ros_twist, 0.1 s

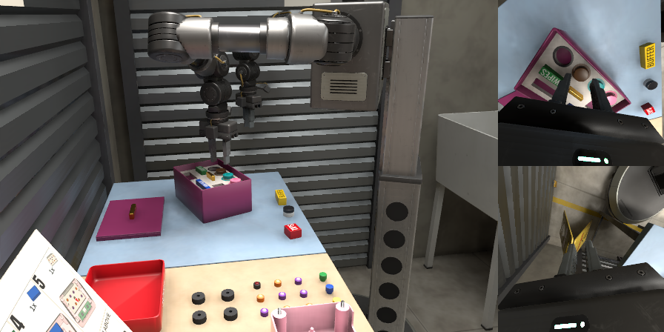R 461 -280 132, 0 0 -100, -84 54 0, 19. L 411 152 132, 0 -3 -100, -98 22 -1, 37. Base. Camera -83 1327 553, 30 -89 -33, -95 -31 -2

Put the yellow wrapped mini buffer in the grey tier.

right_twist: {linear: {x: 0.002, y: 0.000, z: 0.018}, angular: {x: 0.00, y: 0.00, z: 0.00}}
right_gripper: {position: 0.019}
left_twist: {linear: {x: 0.002, y: -0.001, z: 0.019}, angular: {x: 0.00, y: 0.00, z: 0.00}}
left_gripper: {position: 0.037}
cmd_vel: {linear: {x: 0.000, y: 0.000}, angular: {z: 0.00}}
